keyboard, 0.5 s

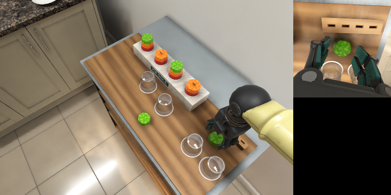R 229 627 205, 0 100 0, 37 0 -93, 62. Camera 1566, -3 87 49, 100 3 0

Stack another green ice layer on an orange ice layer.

> a1 f24
